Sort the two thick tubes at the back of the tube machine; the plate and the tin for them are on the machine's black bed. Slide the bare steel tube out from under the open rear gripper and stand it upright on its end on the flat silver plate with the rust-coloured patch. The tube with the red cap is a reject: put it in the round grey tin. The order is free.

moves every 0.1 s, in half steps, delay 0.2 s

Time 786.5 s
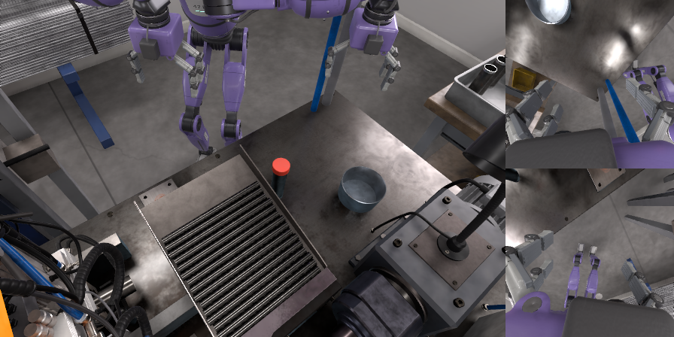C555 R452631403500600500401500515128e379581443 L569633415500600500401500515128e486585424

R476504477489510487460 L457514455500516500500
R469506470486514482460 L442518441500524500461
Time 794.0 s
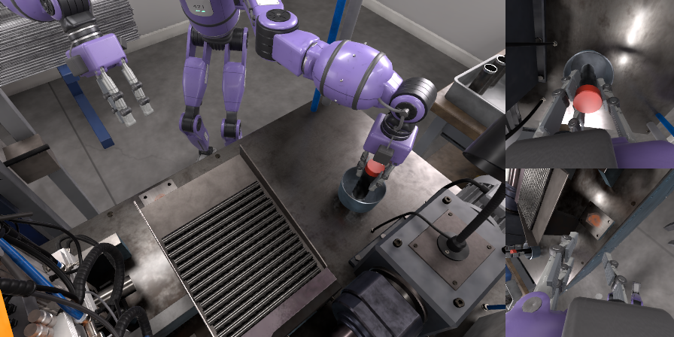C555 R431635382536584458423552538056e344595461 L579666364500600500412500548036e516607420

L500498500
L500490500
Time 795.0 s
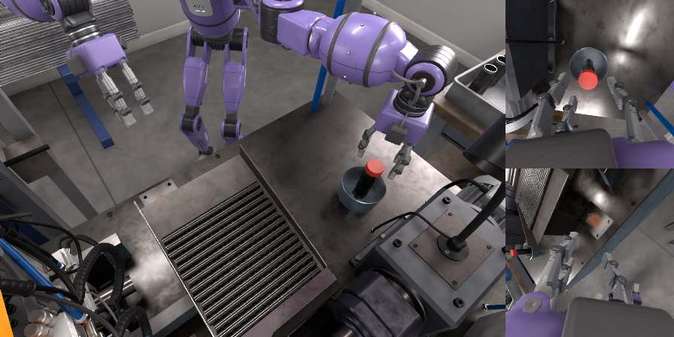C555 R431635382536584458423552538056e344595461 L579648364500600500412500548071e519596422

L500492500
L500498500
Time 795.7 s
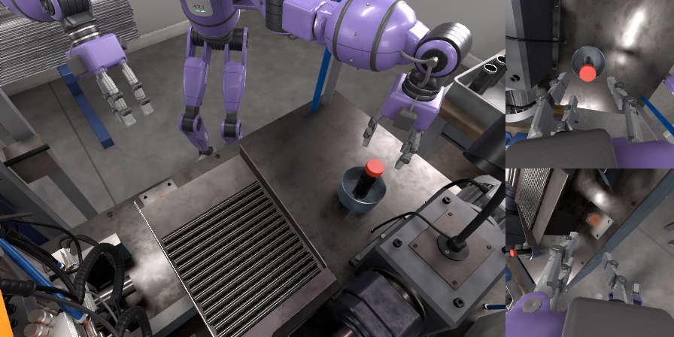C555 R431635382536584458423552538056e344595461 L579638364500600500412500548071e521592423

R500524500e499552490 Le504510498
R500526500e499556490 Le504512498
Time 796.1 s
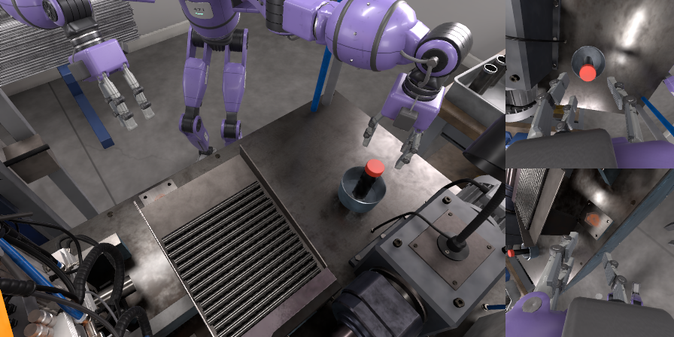C555 R431638382536584458423552538056e344602460 L579638364500600500412500548071e521593423

R500538500e499562490 Le510518501
R500536498e501560490 Le510518503
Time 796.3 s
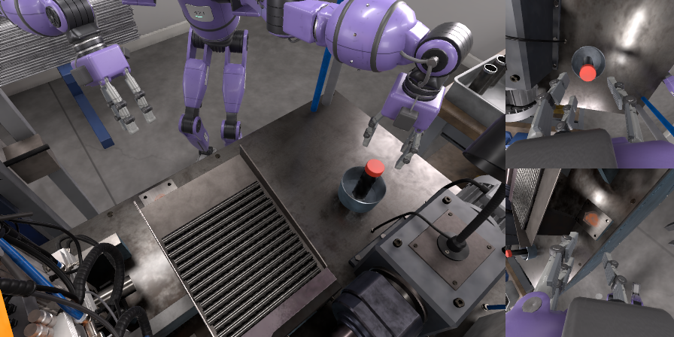C555 R431642382536584458423552538056e344609459 L579638364500600500412500548071e522594423

R500538500e501558490 Le510516503
R500532500e501554490 L500500500e510514503
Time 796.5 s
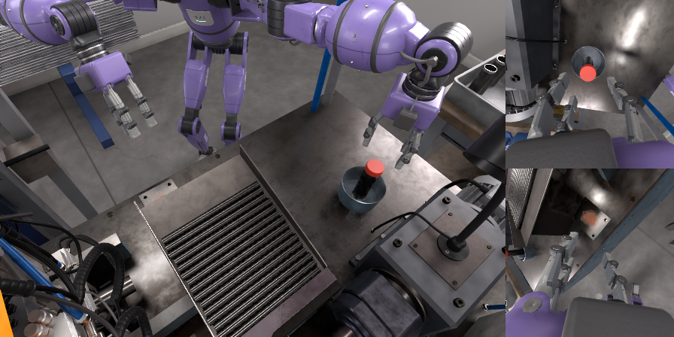C555 R431646382536584458423552538056e344616457 L579638364500600500412500548071e523596423

R500530500e501550492 Le510514503
R500526500e501544492 L500502500e510514501
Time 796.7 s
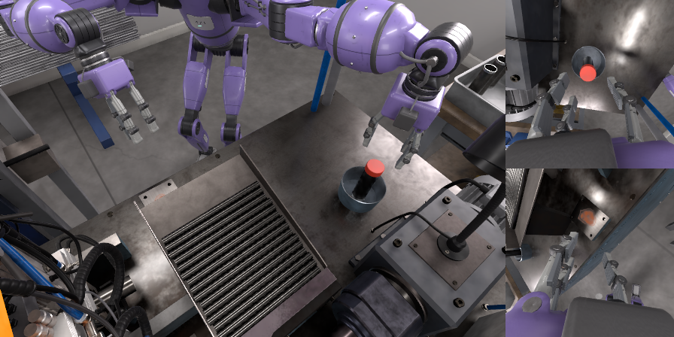C555 R431651382536584458423552538056e344623456 L579638364500600500412500548071e524598424

R500520500e503536494 Le508512501
R502514500e503528494 L500502500
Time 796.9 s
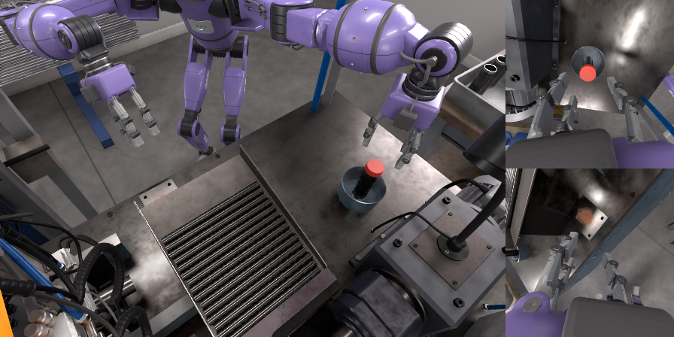C555 R430654382536584458423552538056e344629455 L579638364500600500412500548071e525600424

Re502520496
hold
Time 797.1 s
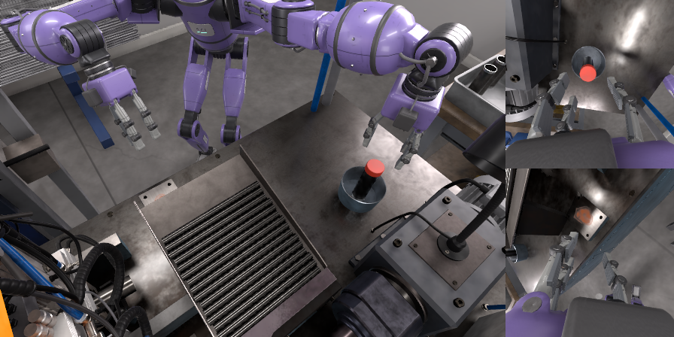C555 R430656382536584458423552538056e344633455 L579638364500600500412500548071e526601424

hold
hold
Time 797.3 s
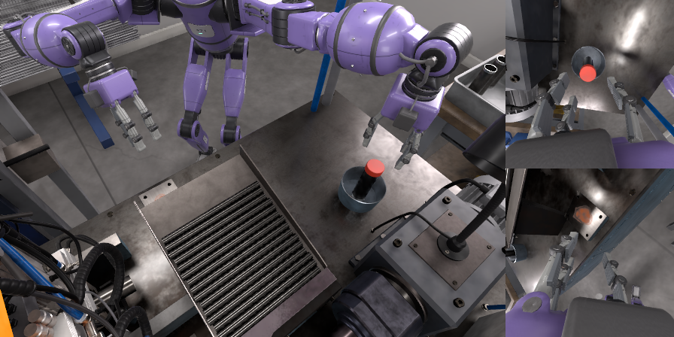C555 R431657382536583458423552538056e345635454 L579638364500600500412500548071e526602424

hold
hold
R506502503
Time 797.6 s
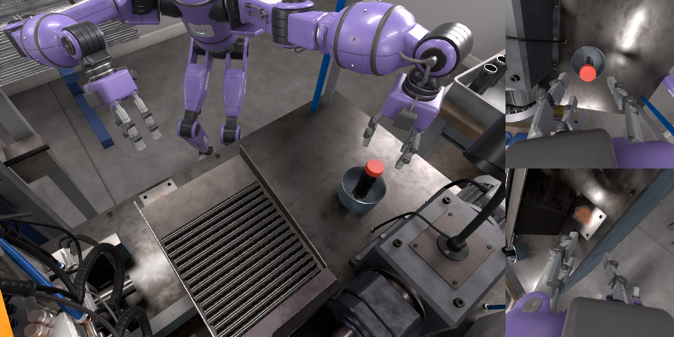C555 R431657382536583458423552538056e345635454 L579638364500600500412500548071e526602424

R519504506500494496500e502498498
R537506510501488492500e502492498
R553508514501482490500e505486494
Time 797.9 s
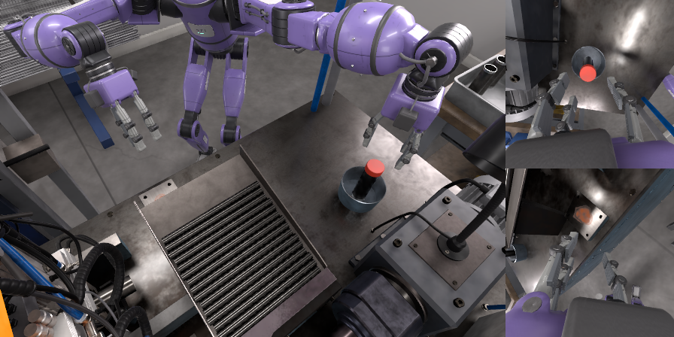C555 R431657382536584458423552538056e345635454 L579638364500600500412500548071e526602424

R566510521504478486500e507482493
R576510526504476480500e507476495
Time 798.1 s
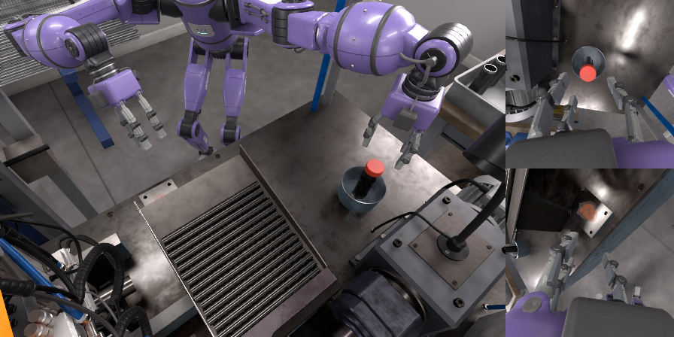C555 R434658383539583459423553535056e345634454 L579638364500600500412500548071e526602424

R583508529505476476500e509468495
R585508531505478474500e511468493
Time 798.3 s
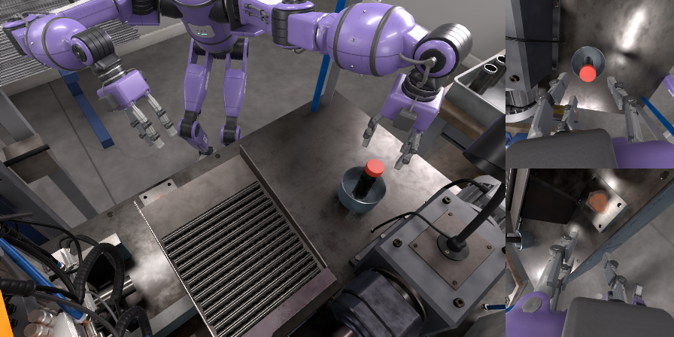C555 R440659385545581463423556530056e346632453 L579638364500600500412500548071e526602424

R583504529505482470500e513462493
R576502522506488466500e513458495
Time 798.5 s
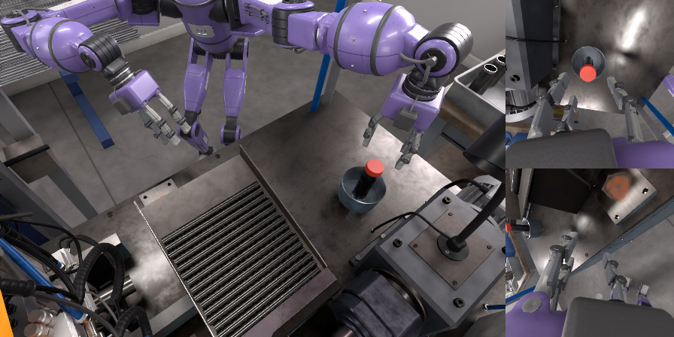C555 R452660389557577471426563523056e347629452 L579638364500600500412500548071e526602424

R563496509504494466500e510458497
R547496495504504466500e510460499 Le502500500
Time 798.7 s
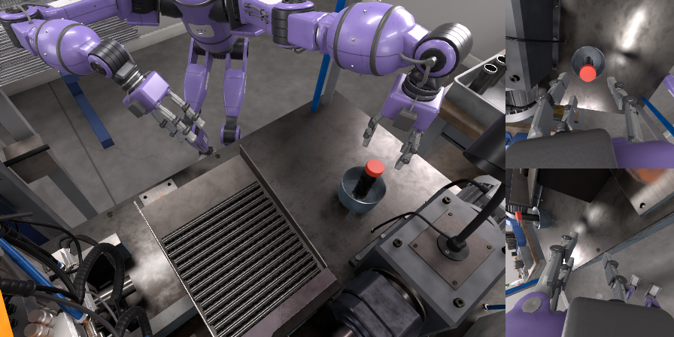C555 R459661391564573476430568520056e349625451 L579638364500600500412500548071e526602424

R529494475501514468500e512456501
R509494455497522472500e510452505
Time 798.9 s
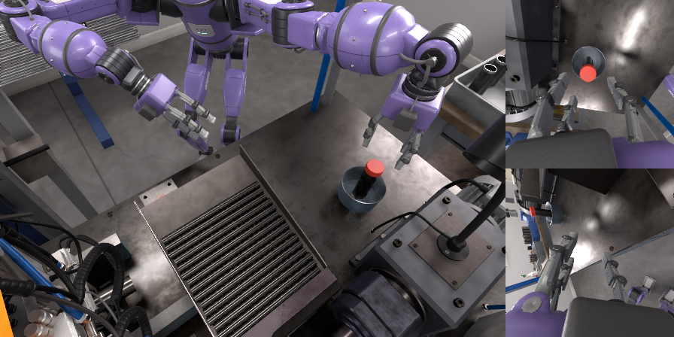C555 R468661393575563480440578519056e350620451 L579638364500600500412500548071e526602424

R487498438495532475500e510458505
R462502425492538481500e507456509
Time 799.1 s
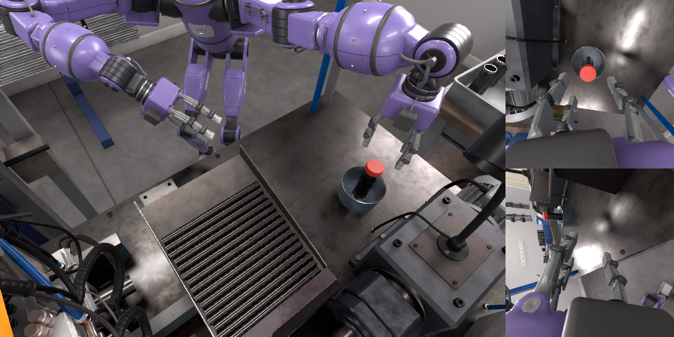C555 R472660391582553477451584522056e352615451 L579638364500600500412500548071e526602424

R439504417489544487500e509454509
R419506413487548493500e507454513
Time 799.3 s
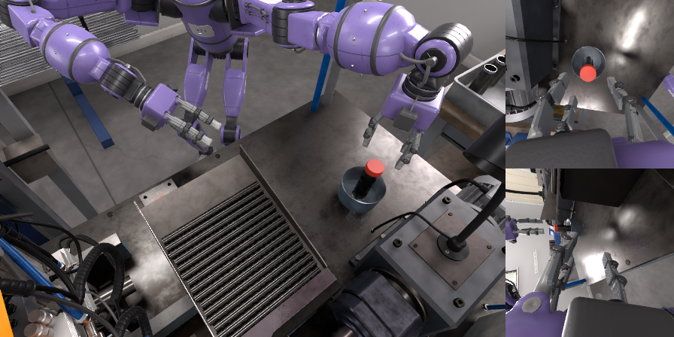C555 R471660384583545466462589526056e353610451 L579638364500600500412500548071e526602424

R402508419486548498500e507460513
R395504428488546503500e507462513
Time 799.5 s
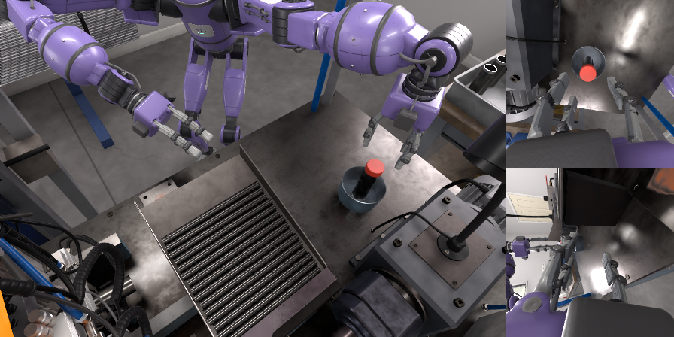C555 R467660378581540456470591527056e354606452 L579638364500600500412500548071e526601424

R394504438489544505500e507466511
R401502451489538507500e509468509
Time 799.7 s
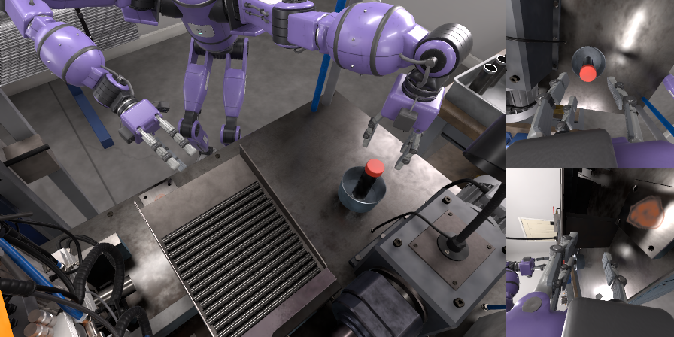C555 R457661368572535440477593528056e354602454 L579638364500600500412500548071e526602424

R413500464491532507500e507472509
R432500476493526507500
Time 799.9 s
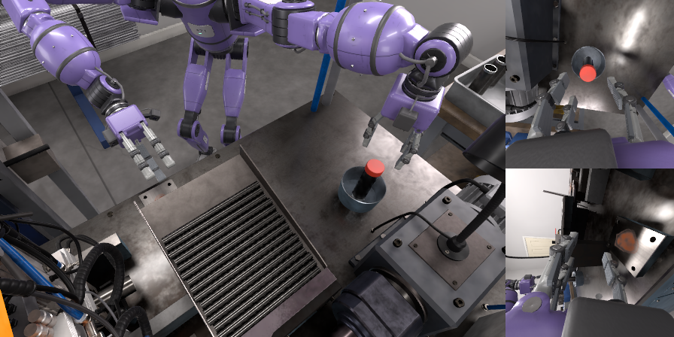C555 R443662359557533424481595527056e354599455 L579638364500600500412500548071e526602424

R455500485495516506500
R481500494498508504500
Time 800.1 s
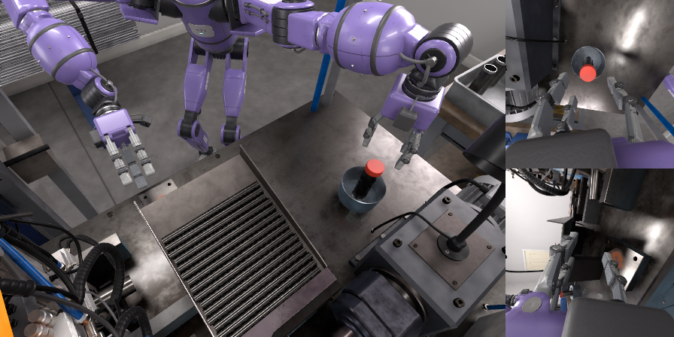C555 R433662354546531417482595526056e355596456 L579638364500600500412500548071e526602424

hold
R502500500
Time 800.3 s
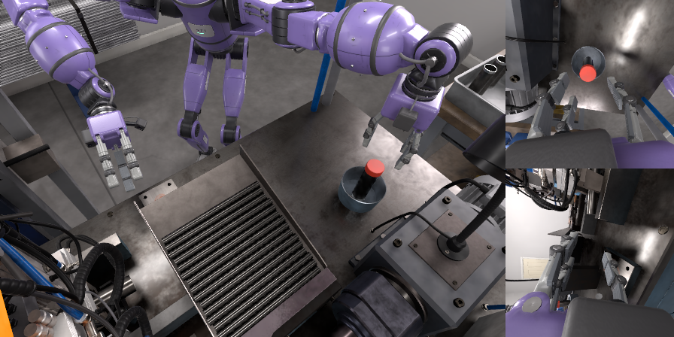C555 R427661353540530413482595525056e355595456 L579638364500600500412500548071e526602424

hold
hold
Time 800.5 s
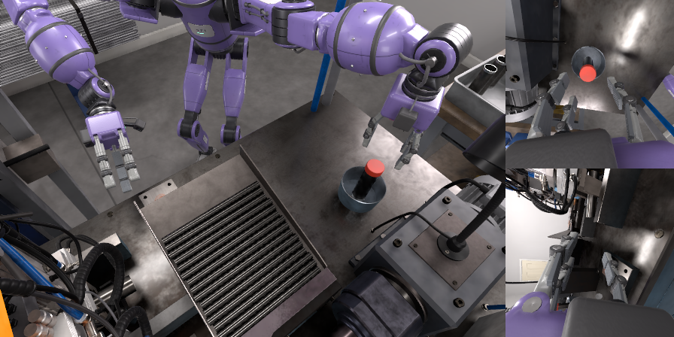C555 R426662352539530413481595525056e355594456 L579638364500600500412500548071e526602424

R503502492498502500500
R508506483498506500500e510512485
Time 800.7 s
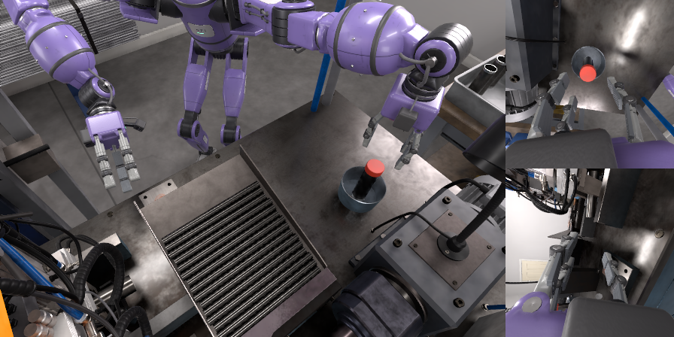C555 R426662352538530413481595525056e356594456 L579638364500600500412500548071e526602424

R516514466496512500500e526522469
R520518450492518501500e549522453
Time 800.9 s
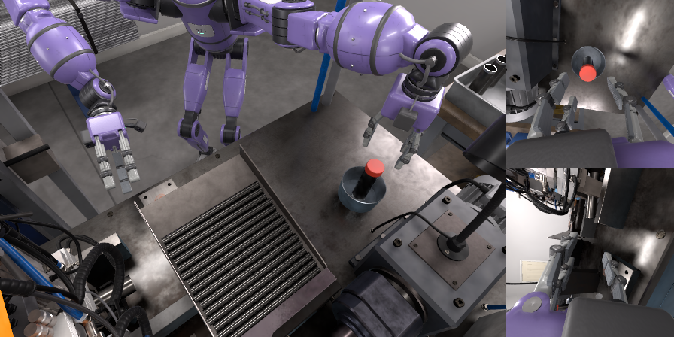C555 R427662351537529412482595524056e356594456 L579638364500600500412500548071e526602424

R525522438490522501500e569526443
R528524431490526501500
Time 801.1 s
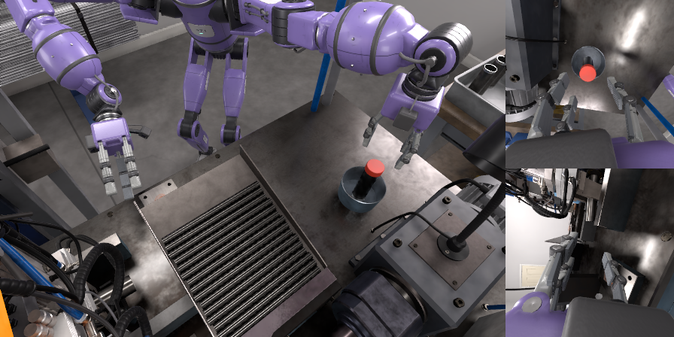C555 R429664347532528410483596523056e359597452 L579638364500600500412500548071e526602424

R526526428490526501500
R526522430490524501500
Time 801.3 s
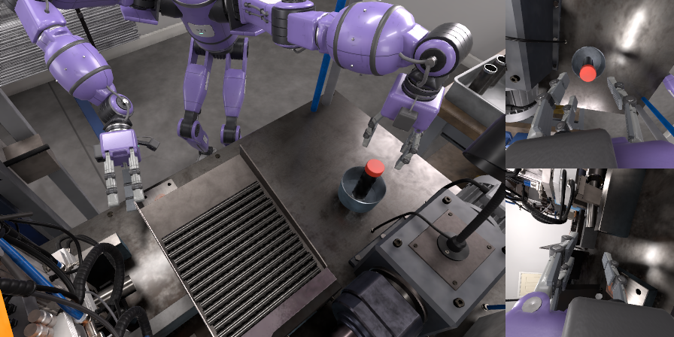C555 R431666339524524406485597521056e366599446 L579638364500600500412500548071e526601424

R519520436492520501500
R513516439494518501500
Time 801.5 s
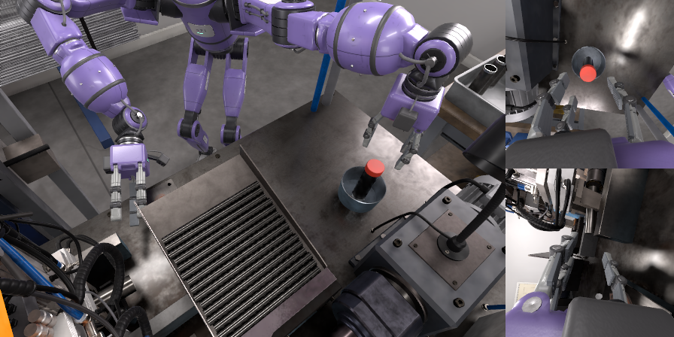C555 R434668333517522404486597519056e376603440 L579638364500600500412500548071e525602424

R506512444494514499500
R504510448496510500500
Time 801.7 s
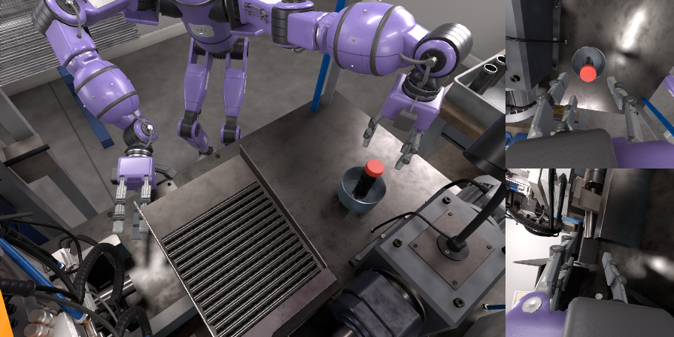C555 R436671326509519402487598518056e384608436 L579638364500600500412500548071e525602424

R499508450496510500500
R499506450496510500500
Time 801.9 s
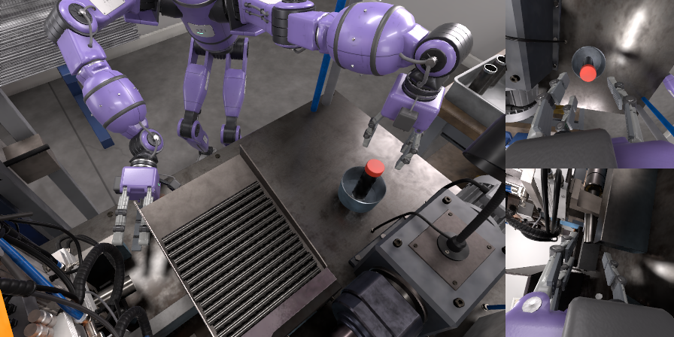C555 R437672318503516401488598516056e390613433 L579638364500600500412500548071e526602424

R499508456498508500500
R498504464498506500500
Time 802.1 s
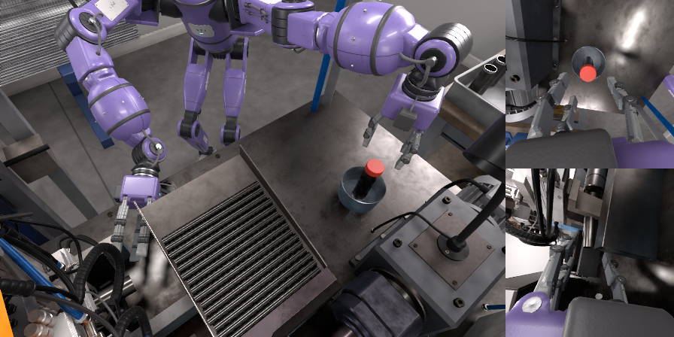C555 R437673312499515401489598515056e395617431 L579638364500600500412500548071e526602424

R499504476
R500502486498502500500
